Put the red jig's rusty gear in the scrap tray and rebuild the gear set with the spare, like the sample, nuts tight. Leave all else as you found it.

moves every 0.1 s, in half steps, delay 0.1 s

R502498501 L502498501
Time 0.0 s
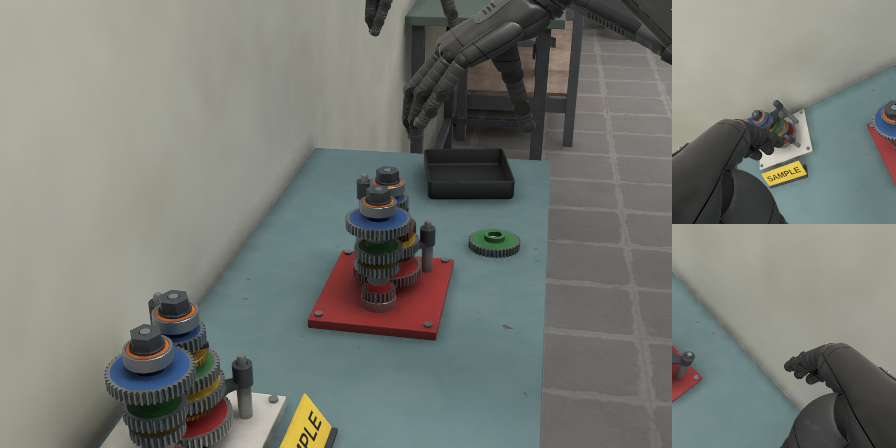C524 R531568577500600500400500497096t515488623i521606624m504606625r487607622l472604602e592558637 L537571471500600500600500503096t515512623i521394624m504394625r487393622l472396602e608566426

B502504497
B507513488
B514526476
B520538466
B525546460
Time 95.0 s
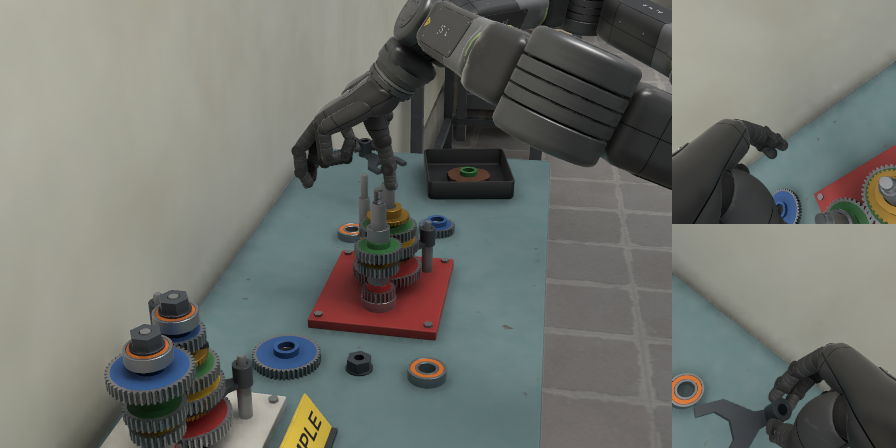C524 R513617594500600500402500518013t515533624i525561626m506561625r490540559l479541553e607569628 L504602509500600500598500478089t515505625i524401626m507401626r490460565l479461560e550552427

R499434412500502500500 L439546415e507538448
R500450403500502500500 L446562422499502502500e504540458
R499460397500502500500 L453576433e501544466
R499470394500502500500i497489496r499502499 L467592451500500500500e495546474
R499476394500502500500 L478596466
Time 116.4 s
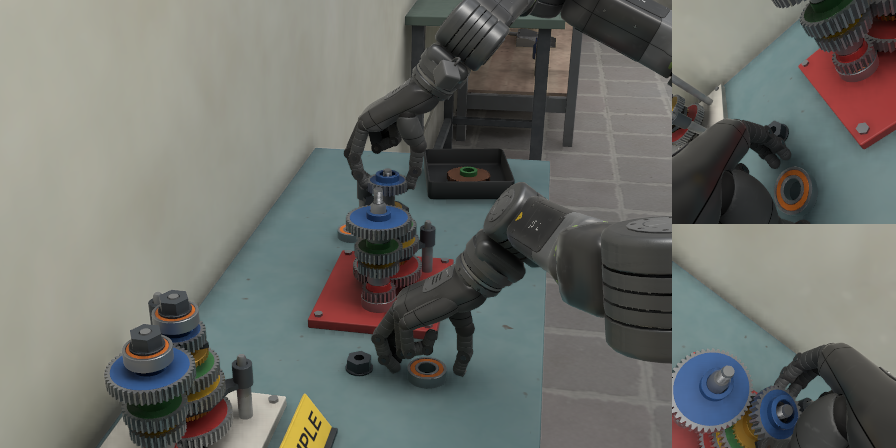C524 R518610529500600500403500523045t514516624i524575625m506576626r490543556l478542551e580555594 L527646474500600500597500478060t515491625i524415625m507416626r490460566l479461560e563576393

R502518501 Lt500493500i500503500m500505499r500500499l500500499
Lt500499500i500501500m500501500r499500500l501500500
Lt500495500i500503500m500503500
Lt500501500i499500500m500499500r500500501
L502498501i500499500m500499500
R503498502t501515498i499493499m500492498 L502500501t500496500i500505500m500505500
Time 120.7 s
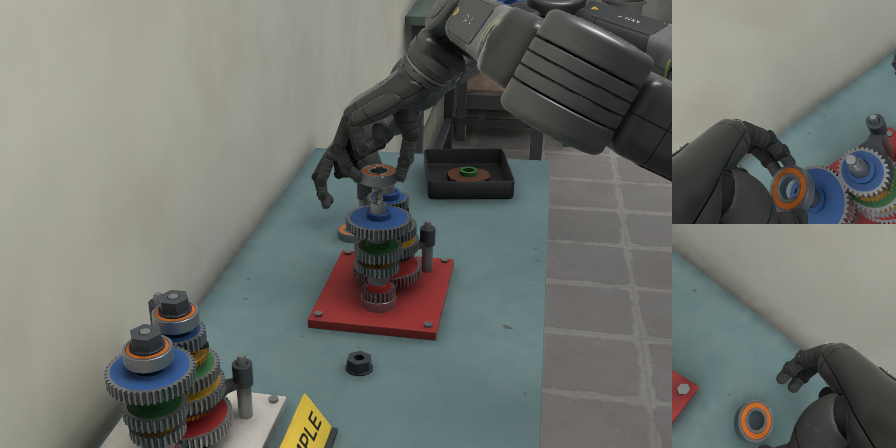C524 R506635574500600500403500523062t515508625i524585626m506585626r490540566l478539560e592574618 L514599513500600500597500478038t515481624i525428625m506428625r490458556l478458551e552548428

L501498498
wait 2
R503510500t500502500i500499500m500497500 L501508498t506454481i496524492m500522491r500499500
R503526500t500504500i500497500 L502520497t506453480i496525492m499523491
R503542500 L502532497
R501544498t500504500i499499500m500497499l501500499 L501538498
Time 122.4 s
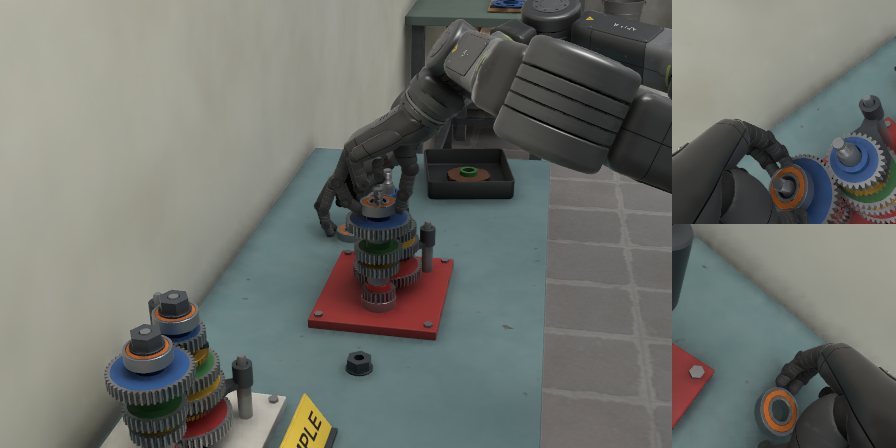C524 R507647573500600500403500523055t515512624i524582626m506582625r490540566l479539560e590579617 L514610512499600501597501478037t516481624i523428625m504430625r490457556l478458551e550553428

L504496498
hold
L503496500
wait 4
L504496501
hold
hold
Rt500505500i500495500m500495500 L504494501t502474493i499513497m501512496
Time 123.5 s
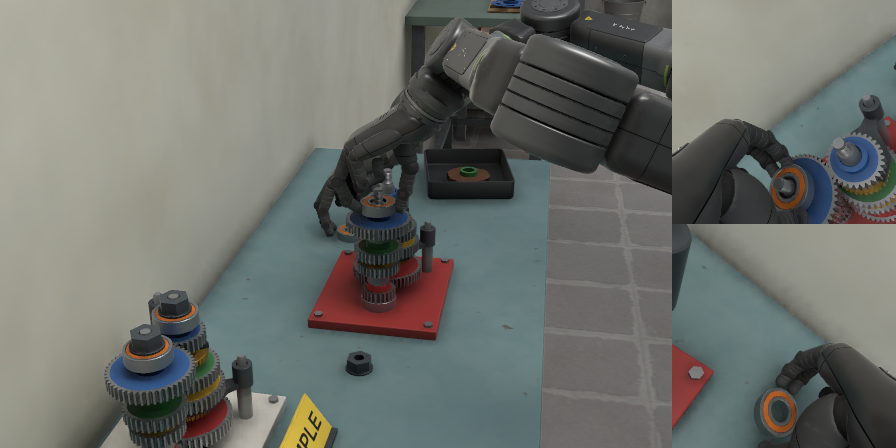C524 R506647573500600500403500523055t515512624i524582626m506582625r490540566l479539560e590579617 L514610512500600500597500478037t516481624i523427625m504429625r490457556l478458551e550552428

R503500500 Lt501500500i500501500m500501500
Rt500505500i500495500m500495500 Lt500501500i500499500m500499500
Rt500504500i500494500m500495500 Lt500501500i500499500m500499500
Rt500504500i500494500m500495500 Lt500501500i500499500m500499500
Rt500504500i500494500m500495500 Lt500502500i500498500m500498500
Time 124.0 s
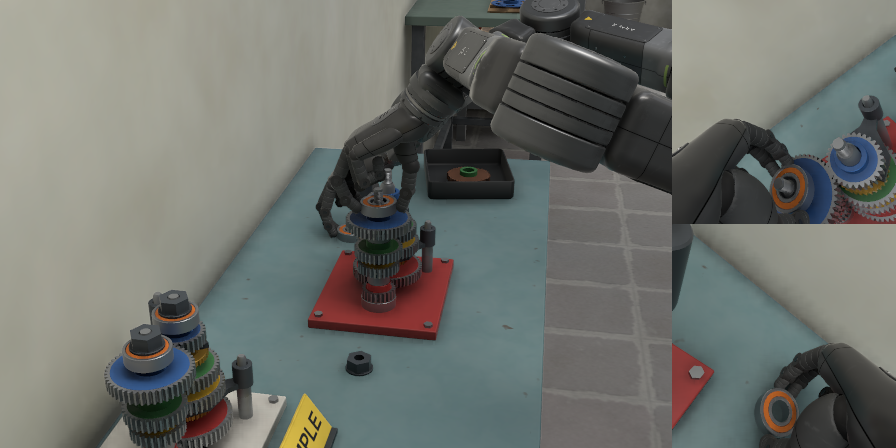C524 R507647574500600500403500523043t515517625i524575626m506575625r490540566l479539560e590579617 L515609512500600500597500478043t516483625i523425626m504426626r490457556l478458551e550552428

Rt501507499i499495499m500497499 L503496500t500508499i500492499m500492499r500501502l500501501
Rt502524495i498488497m500490497r500500498l500500498 L501492498i500489499m501489499r500502506l501502505
Rt504539486i498481494m500483493r500500497l501500497 L501474498t499504500i500493500m502492500r500501505l500501504
R500494500t504543483i498478493m500481492 L501454496i500499500m502498500r500501503l500501503
R500476500t504540485i498477494m499481493r500500497l501501497 L497442478i500503500m501502500r500500502l500500502e518478483
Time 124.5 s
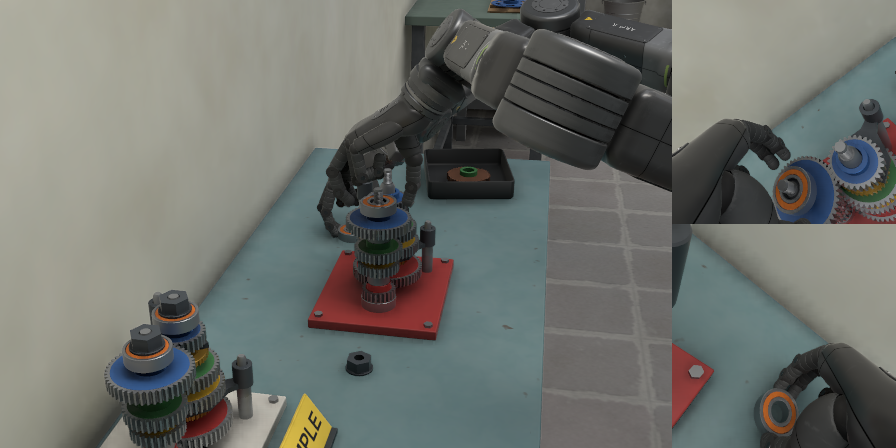C524 R507648574500600500403500523038t515520624i524573625m506573625r490540563l479539557e590579617 L514605512500600500597500478059t515490624i523415625m506416625r490459561l478460555e551551428

R501450498t502531490i498481495m499484495r500500497 L495450454t500499500
R504418495t503532490l500500498 L488484426t500499500r500500502
R503398490i497481495r500500497l500500498 L485522409r500500502l500500502
R504388481t504537487i497479494m500482494l500500498 L482552404
R507390470t504541485i497477494m500480493r500501497l500501498 L484566411r500500502e521544428
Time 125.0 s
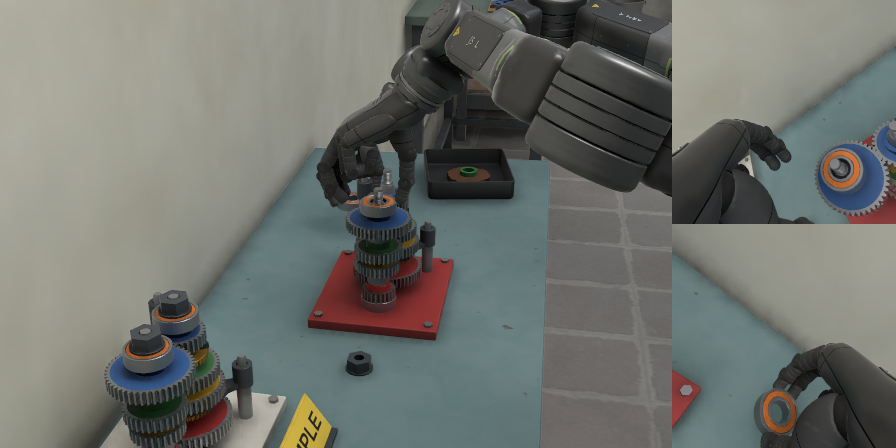C524 R507629572500600500403500523038t515520624i524573625m506573625r490540559l479540554e592570617 L511604495500600500597500478056t515489624i523418625m506418625r490459564l478460558e556554412

R514396458t505542483i497476493m500479492l500501498 L486578422l501500501
R519404444r500501498l500501498 L489586437
R524418428500498500500r500501498e487448463 L493594452r500501501
R525430416 L497598468l500501501
R527446408 L500580483
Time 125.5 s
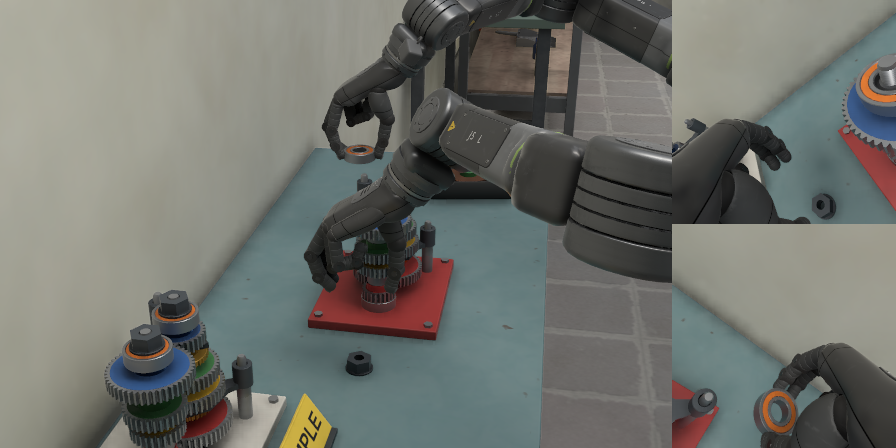C524 R511607557500600500402500522038t515520624i524573626m507573625r490542556l478541551e590558610 L508627480500600500597500477056t515489624i523418625m506418625r490460566l479461559e559567400

R528458402r499501499l500501499 L500558493e493522502
R532470399 L501530498
R532478404
R526486422
R519490442
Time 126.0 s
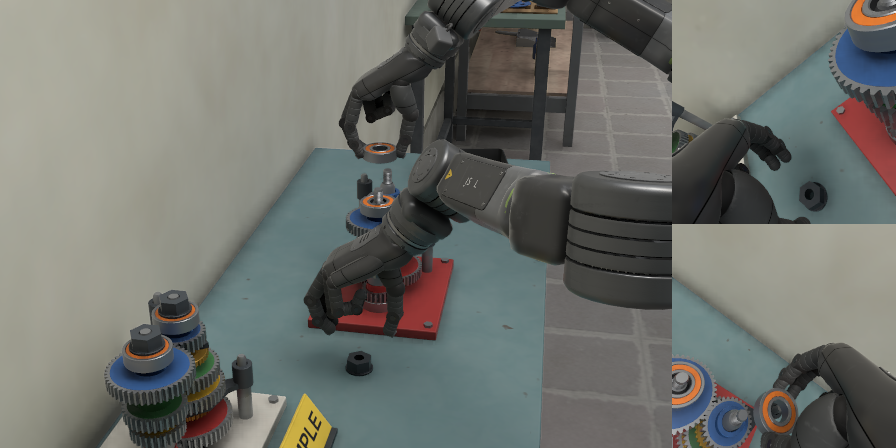C524 R517600533500600500402500522038t515520624i524573626m507573625r490542556l478542551e583551596 L507635479500600500597500478056t515489624i523418625m506418625r490460566l479461560e558569400

R510494470
hold
hold
hold
hold
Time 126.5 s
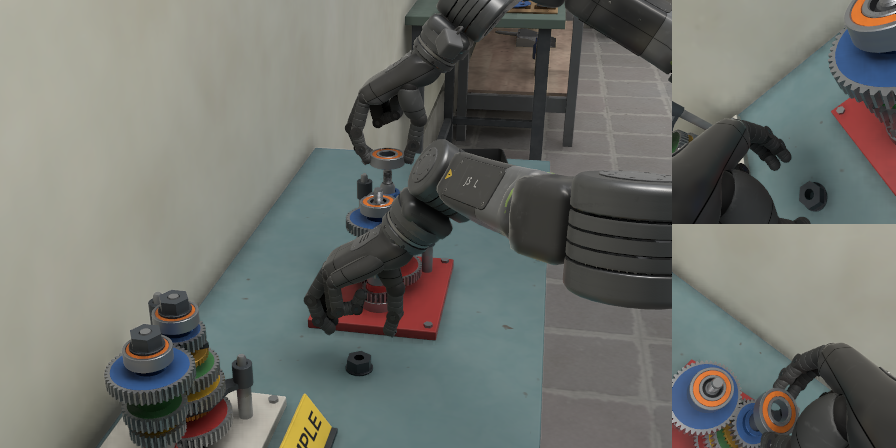C524 R518599529500600500402500522038t515520624i524573626m507573625r490542556l478542551e582550593 L507635479500600500597500478056t515489624i523418625m506418625r490460566l479461560e558569400

hold
R503496502
hold
L503498502
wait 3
R503508502t506545481i497474492m499478491r500501500 L502512501499498502500t500495500i501505500m500505500
R505520504 L500526503499496502500
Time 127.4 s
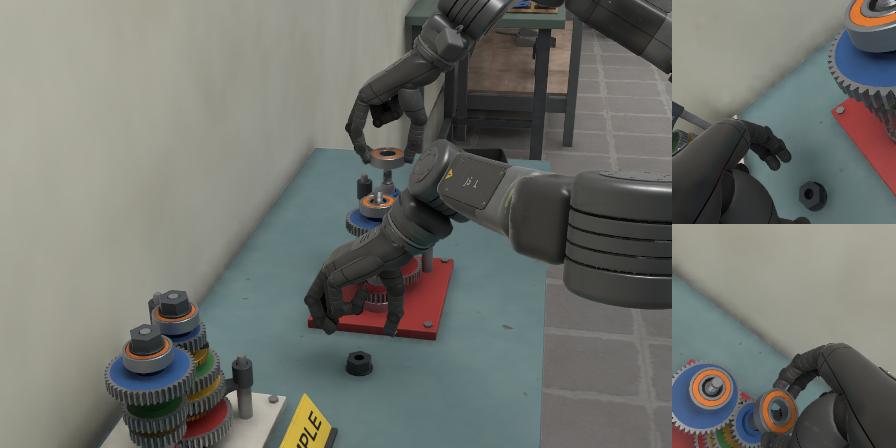C524 R518600529500600500402500522038t515520624i524573626m507573625r490543556l478542551e582550593 L507635479500600500598500478054t515488624i523419625m506419625r490460566l479461560e558570400

R505534504t506545480 L500542503500496500500i500505500m500505500
R503536502 L500544503t500496500i500505500m500505500
R502532501 L502542501500498500500t500496500
R502526501 L503532500t500496500
R503520502 L502516501t500492499i499503500m500504499r500500499l500499499
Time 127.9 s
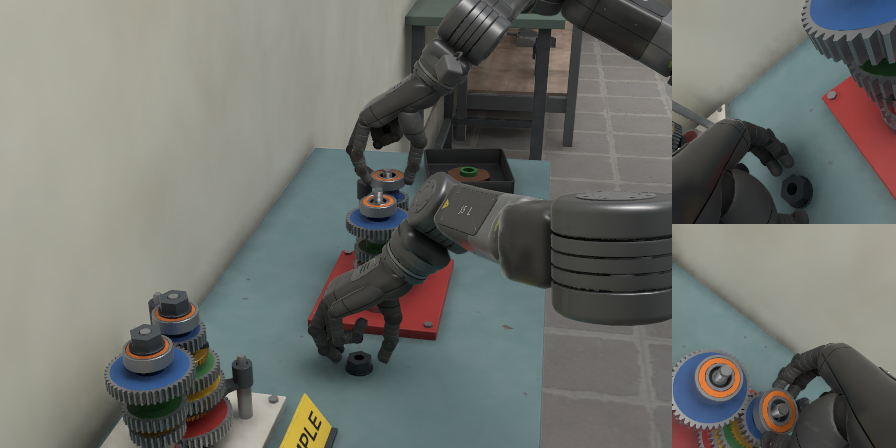C524 R518608529500600500402500522038t515521624i525573626m507573625r490543556l478542550e581553594 L507645479500600500598500480041t515482625i524426625m506426625r490460566l479461560e556574402

R503524502 Lt500499500i500501500m500501500r499500500l500499500
R503532502 Lt500493499i500503500m500504500r500500499l500500499
R503538502 Lt500502501i500499501m500498501r500500501l501500501
R504524501 Lt500502500
R504504501 Li500499500
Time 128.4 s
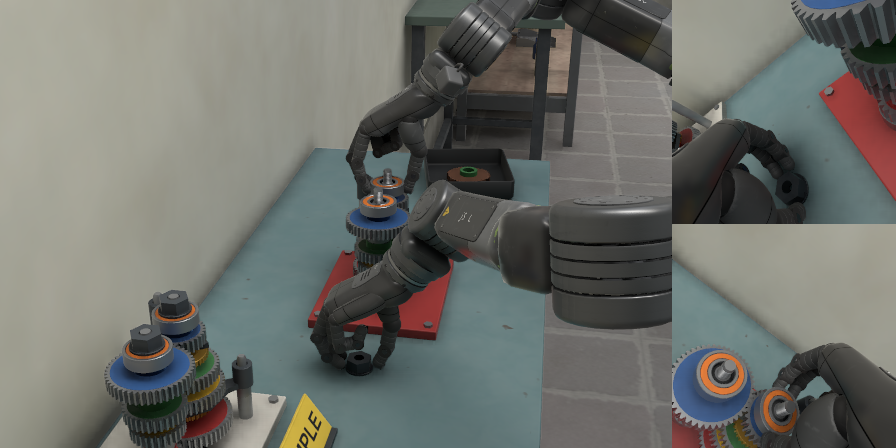C524 R518610530499600500403499522037t515520624i525573625m507572624r490543556l478542550e580555594 L507647480500600500598500480036t515478625i524427626m506427625r490460566l479461560e555575402

R504498501 Lm500499500
R506494499 L503496500
R506494499
hold
hold
hold
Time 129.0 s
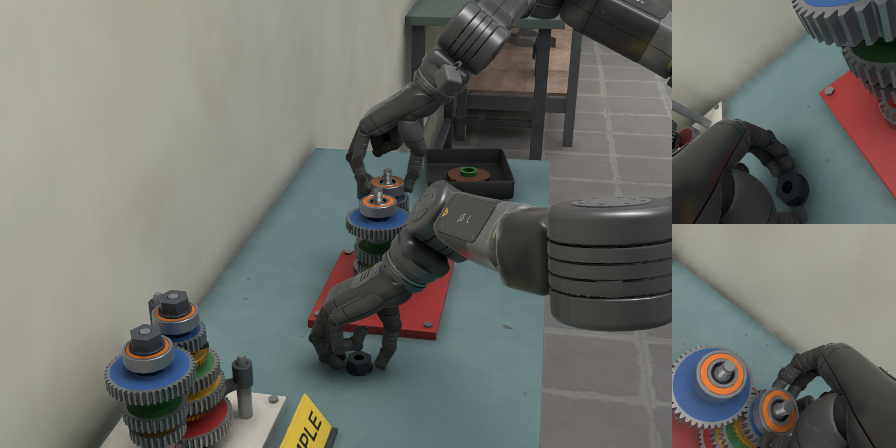C524 R518610530500600500402500522037t515520624i525573625m507572624r490543556l478542550e580555594 L507647479500600500598500480038t515480624i524427625m506426625r490460566l479461560e555575402

Rt503536488i497481495m499483494 L502498501t500497500i500502500m500503500
R504494501t501513498i499493499m500494499 Lt500495500i500504500m500505500
Rt500499500i500501500m500501500 Li500504500m500505500
Rt500499500i500501500 Lt500496500i500504500m500505500
Rt500499500i500502500m500501500 Lt500497500i500504500m500505500
R503496500t500498500i500501500m500501500 Lt500497500i500504500m500505500
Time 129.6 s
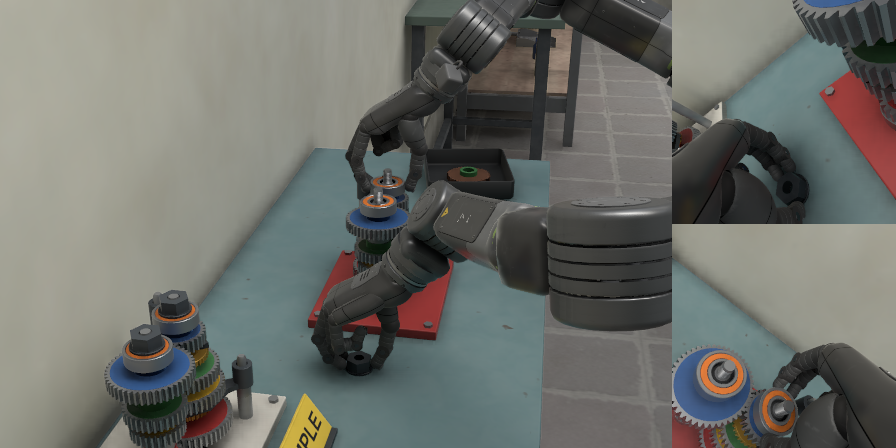C524 R519610529500600500402500522042t515518624i525576626m507575625r490543556l478542550e581555594 L507647479500600500598500480027t515474624i524432625m506432625r490460566l479461560e555575402

Rt500494500i500504500m500505500r500499501l500499501 Lt500496500i500504500m500505500
R502492501t500492500i499509500m500510500r500499502l501497503 Lt500501500i500505500m500500499
R503476502t500494500i499507500m500510500r500498506l500499504 Lt500496499i500501500m500502499r500500499l500500499
R504456505t500498500i499502500m500504500r500499504l501498504 Lt501490498i499502499m500504498r500500497l500500498
R504442521m500498500r500499507l501499505 Lt501485496i499504498m500507498l500500497
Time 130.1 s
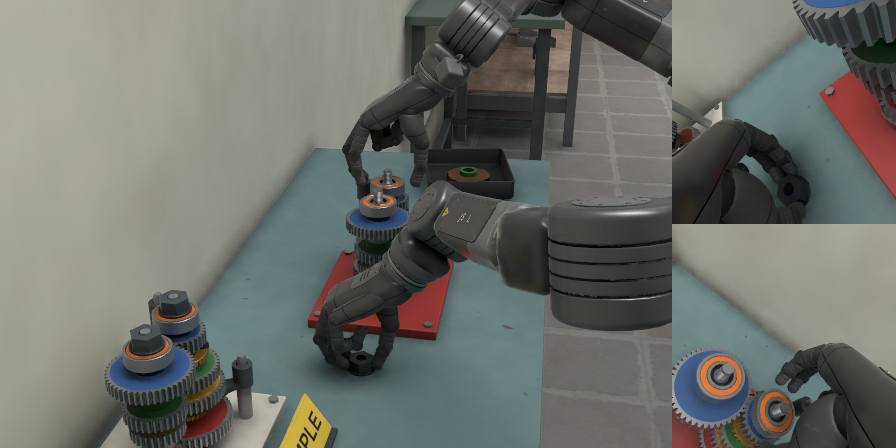C524 R519607529500600500402500522059t515511624i525584626m507585625r490541560l478540554e581554594 L507647479500600500598500480024t515475624i524435626m506435625r490460566l479461559e555575402

R506442542r500499505l501499504 Lr500500497
R509474569i499499500l500500504e533494547 Lt501487497i499506499m500507498r500500497l501500497
R513510590r500500502l500500502e540512567 L503494502r500500497
R516536599r500500501e544526575 L503478502r500500497l501499498e503486502
R516542599 L502454501m499508497r500500497l500500498e507476498
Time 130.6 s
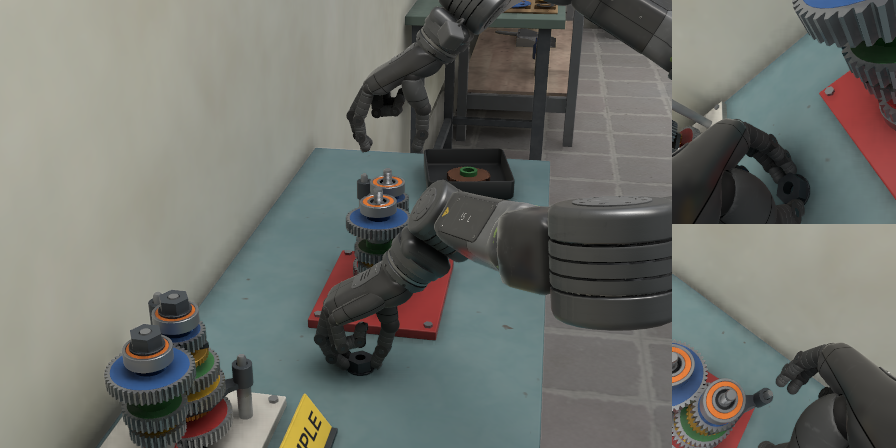C524 R521601544500600500402500522056t515511624i524582626m507582625r490540566l478539559e588551603 L507647479500600500598500480022t515472624i523435626m507435626r490460561l479461555e555575402

R513548592 L500424503e512462494
R514558585 L504404505r500499497l500500498
R513570572 L505394514
R510582560 L507394520
R507590545 L508396533i500506498r499499499l500499499e499452524
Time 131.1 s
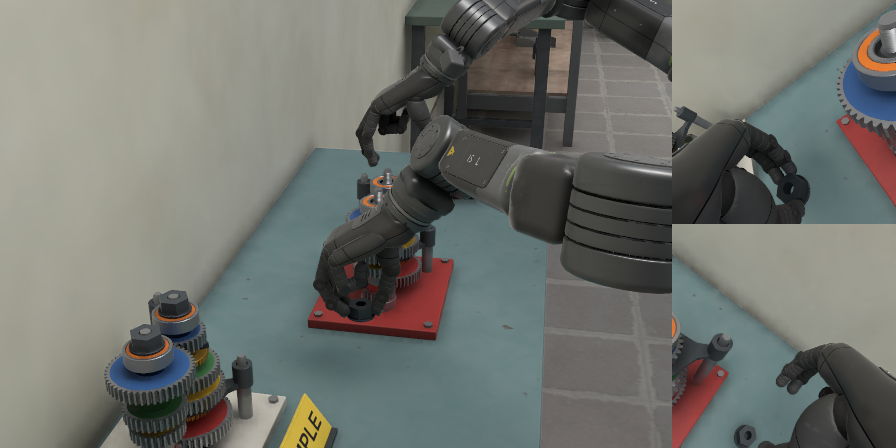C524 R524616565500600500402500522056t515511624i523582626m507582625r490540566l478539559e599561619 L508626481500600500598500480022t515473624i523435626m506436625r491459558l479460553e558567401

R504592531 L511400543500498500500e495446536
R505576516 L512414551500488500500e488446553
R504554508 L514432555500476500500t500487497r500499499l500499499e484448565
R502526501 L515446564500468500500e479448584
L517456570500466500500
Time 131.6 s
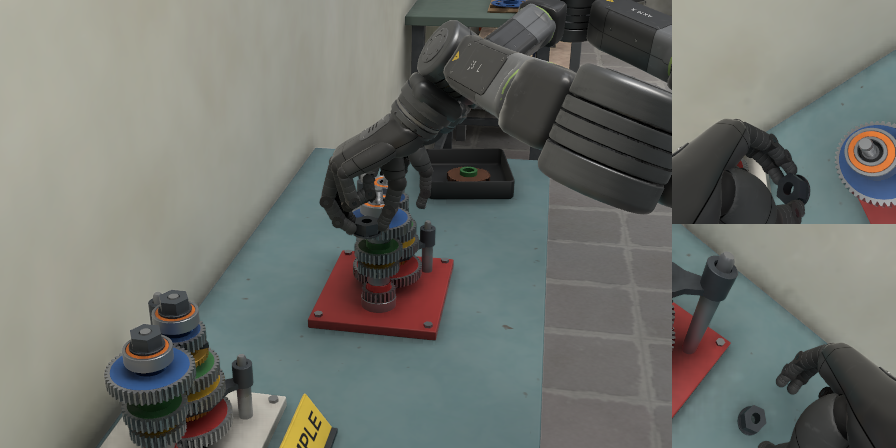C524 R524635571500600500402500522056t515511624i523582626m507582625r490540566l478539559e601572624 L511604494500600500600500494022t515473624i524435625m506436625r490458556l478459551e555552416

R501498498 L517466578500464500500
L520476577500466500500
L517484568499474502500
L511490548499482502500
L506496525500490500500
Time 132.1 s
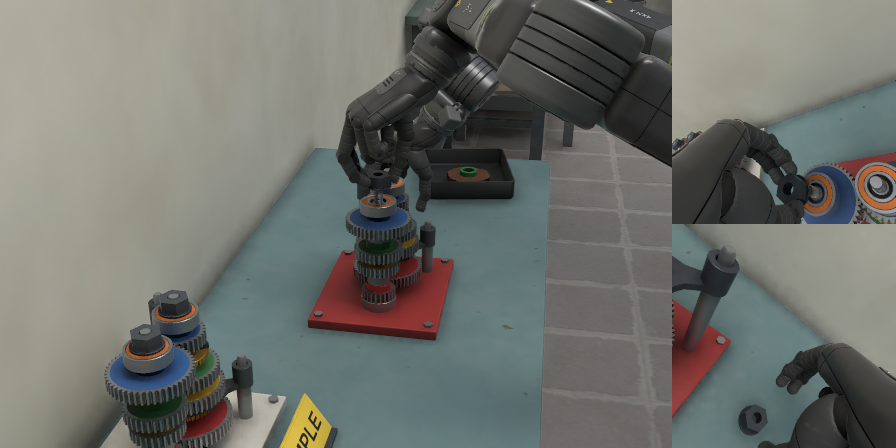C524 R524635571500600500402500522056t515511624i523582626m507582625r490540566l478539559e600572624 L514599511500600499598500518022t515473624i524435625m506436625r490458556l478458551e552545435

hold
hold
hold
hold
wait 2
L501498496
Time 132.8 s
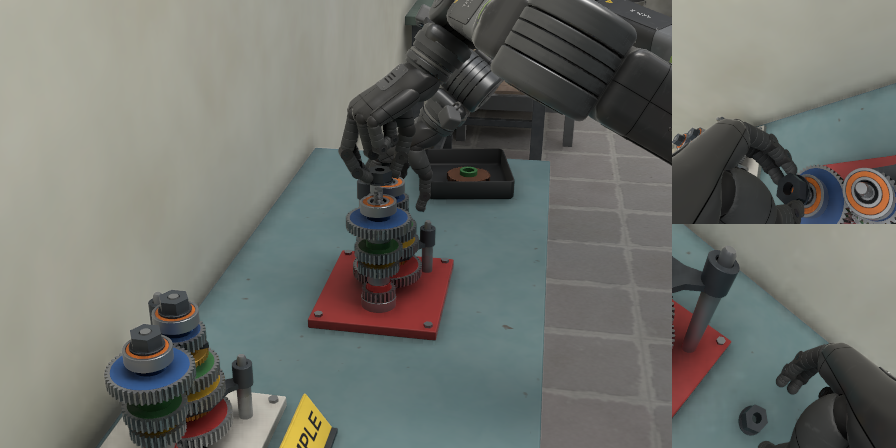C524 R524635571500600500402500522056t515511624i523582626m507582625r490540566l478539559e600572624 L515599513500600499598500521022t515473624i524435625m506436625r490458556l478458551e552544440

R501498496
hold
hold
hold
R501508498500492500500t500503500i500497500m500497500 L501508498
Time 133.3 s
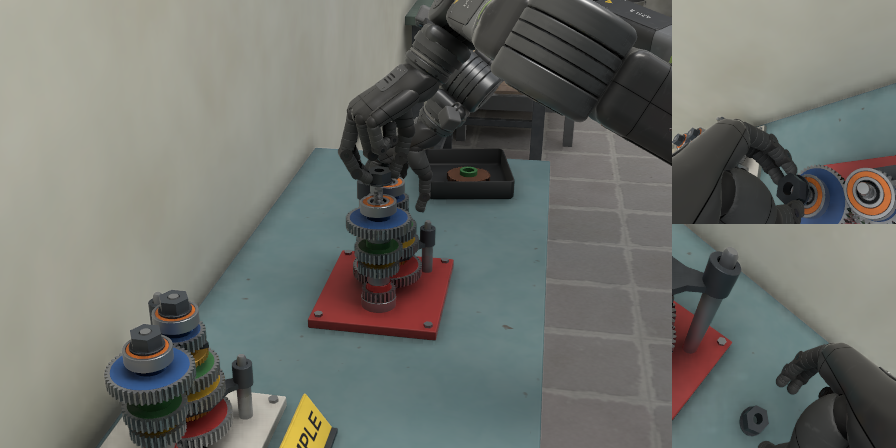C524 R524635570500600500402500522056t515511624i523582626m507582625r490540566l478539559e600572624 L514599513500600499598500521022t515473624i524435625m506436625r490458556l478458551e552545439

R501520498500484500500t500505500i500495500m500495500 L501518498e499502502
R501536498500484500500 L502524497t502487496r500499499
R501544496500488500500t500505500i500495500m500495500 L501520498500506500500
R502544497t500504500i500496500m500495500 L503514500500544500500
R501536498t500504500 L503504500501584498500
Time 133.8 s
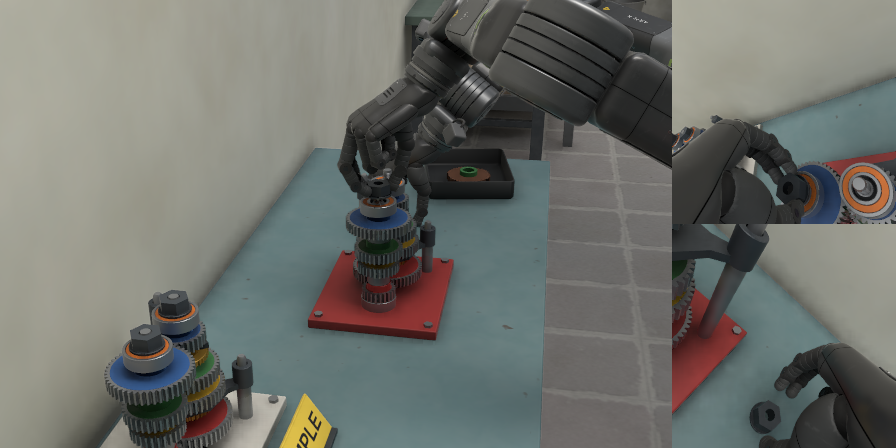C524 R524644570500600500401500512043t515517624i523575626m507575625r490540566l478539559e600577625 L514604513500600499599500510022t515472624i524435625m506436625r490457556l478458551e551547437

R502520497t500502500i500497500m500499500 L504502498501608498500e501544408
Rt500507499i500496499m499497499r500500498l501501499 L504502498500614500500
Rt500501500i500499500m500499500r500500501l501500500 L504502501502610501500
R502498501i500501500m500500501r500500501 L504502501503604500500
Rr500500501l500500501 L503500500503574500500e497540470
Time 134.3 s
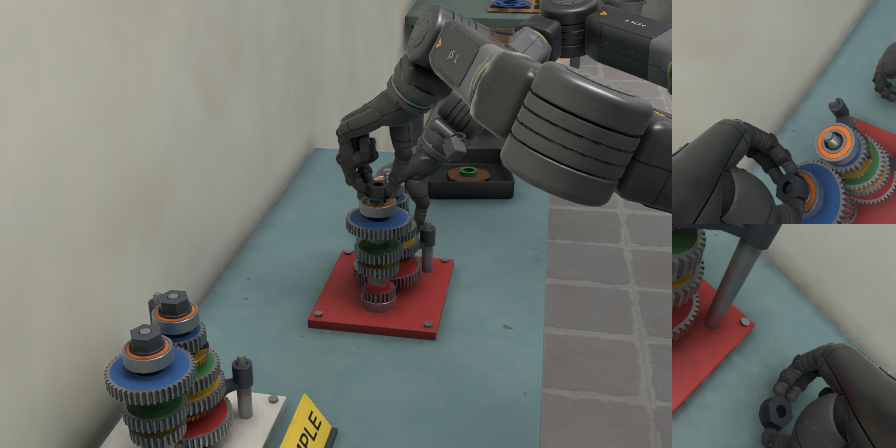C524 R524647570500600500401500512035t515522624i523572625m506572625r490540566l479539559e600578625 L514604513500600499575500433022t516472624i524435625m505436625r490457556l478458551e551556420

Rm500501500 L503500500502536501500t500488497
R503498500500498500500
R503498500 L503500500500502500500
hold
hold
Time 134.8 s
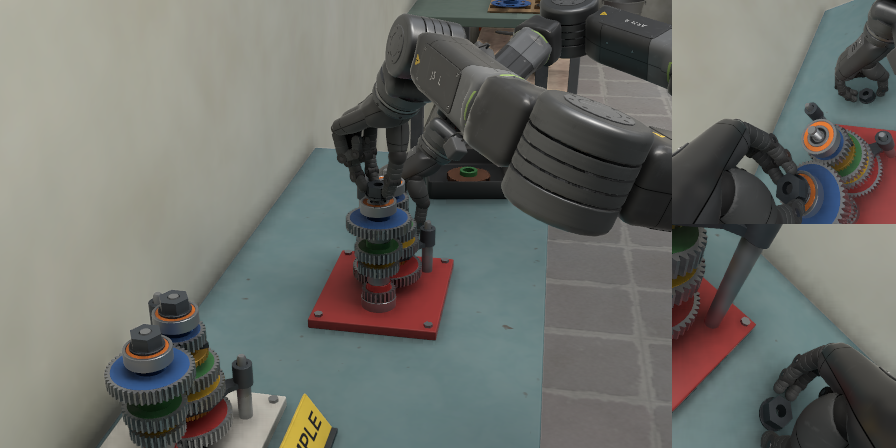C524 R524647570500600500401500511038t515520624i523573626m507573625r490540566l479539560e600578625 L514604513499600500556501417022t516472624i524435625m505436625r490457556l478458551e550561417

Lt499492498i499504499m501504498
L504500498498500499500t500498500i500501500m500501500
Lt500501500i500499500m500499500
L500500500500498500500t500502500i500499500m499499500
L481498506500486500500t500502500i500498500m500498500
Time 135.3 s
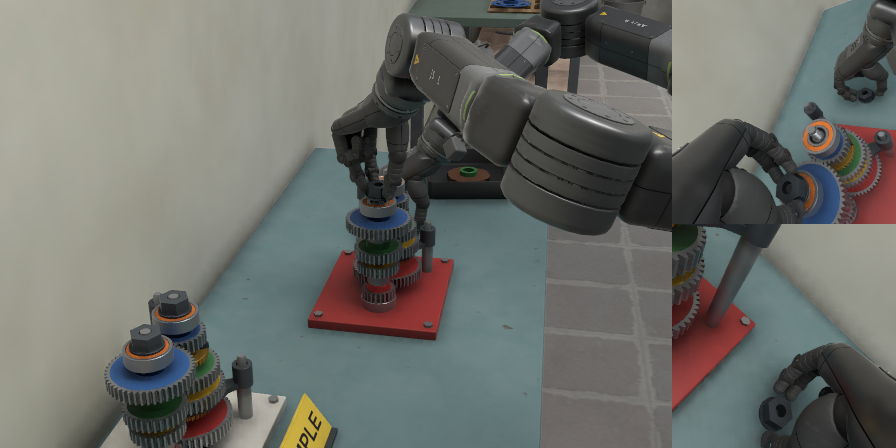C524 R524647570500600500401500511038t515520624i523573626m507573625r490540566l479539560e600578625 L514604513500600500556500417025t516474624i524433625m505434625r490457556l478458551e550561417

L460496513500474500500t500502500i500497500m500498500
L454494515500468500500t499505500i500493500m500492500r500501502l500501501
L459496515500466500500t498502499i500492500m500491500r500502506l501503503
L471496518500464500500m501492500r500501504l501502505
L485496524502464501500r500501503l500501503
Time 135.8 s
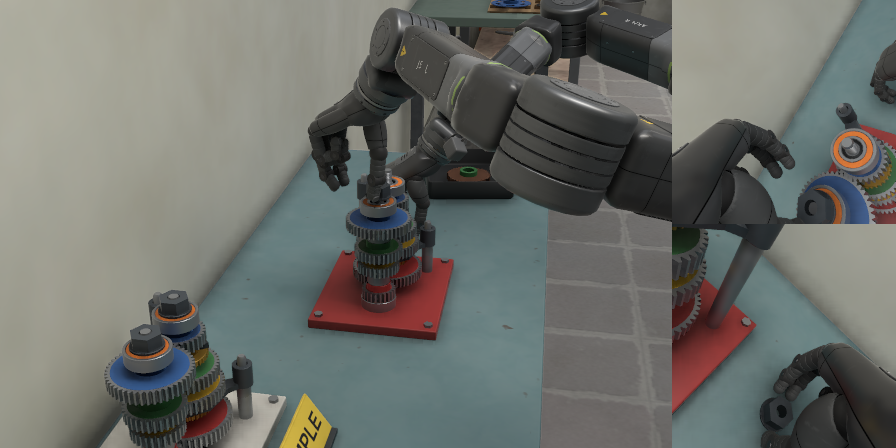C524 R524647570500600500401500511038t515520624i523573626m507573625r490540566l479539560e600578625 L506604515501600499574499432047t512488624i524426625m505426625r490459559l479460553e549559423

L499494524500464503500t504494500r500501505l500500502e500472537
L512494521500464503500t508494500l500500502e501470538
L522494517502464501500t511495501r500500504e503472532
L531500508500464500500t512501501r500500502
L534502495500462500500t510507502l500500502
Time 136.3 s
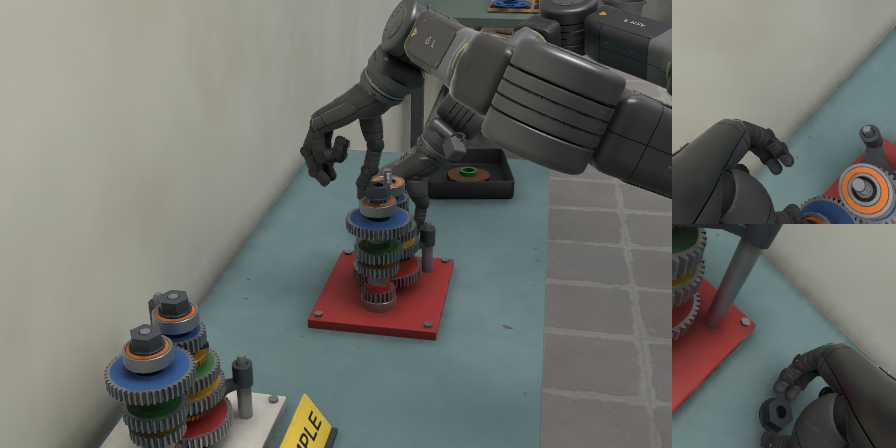C524 R524647570501600500401501511038t515520624i523573626m507573625r490540566l479539560e600578625 L506604519500600500590500457035t513474623i524424625m506424625r490460565l478461557e549553431

L530502480500462500500t506511502
L519500467500464500500t501512501
L511496461500466500500t498507500l501500501
L500498460500466500500t495502500
L491498461497464500500t492499500e506488502
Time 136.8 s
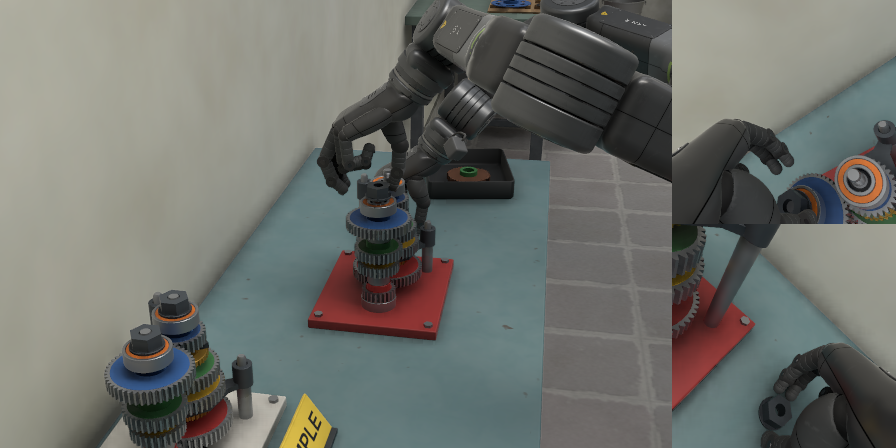C524 R524647570500600500401500511038t515520624i523573626m507573625r490540566l479539560e600578625 L511604513500600500600500490049t521488624i524424625m506424625r490460566l479461559e551549432

L479498467499464502500t493496500e504488511
L474498478500466500500t495494500
L472498491500470500500t496491499
L473498502500474500500t500490499
L481498518500484500500t503490500
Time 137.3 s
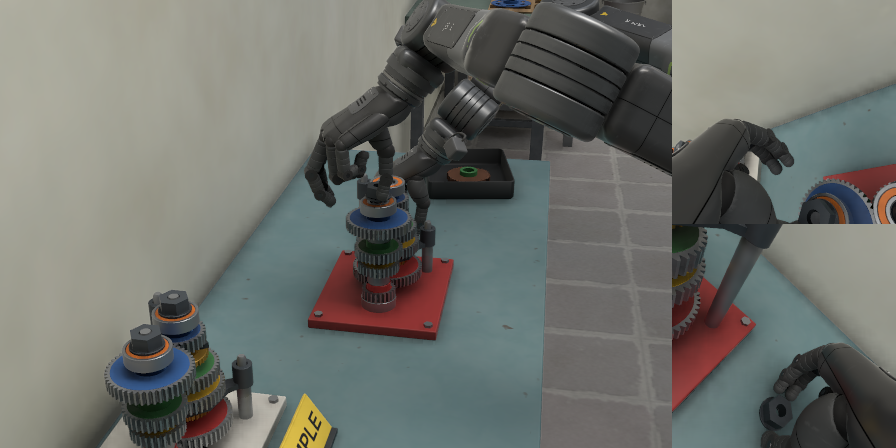C524 R524647570500600500401500511038t515520624i523573626m507573625r490540566l479539560e600578625 L505604508500600500599500516049t509488624i524424625m506424625r490460566l479461559e551548434

L490498530t507492500
L505498536t508496501
L521500533t509501501
L530500523t508506501
R503496500 L538500509t506511502
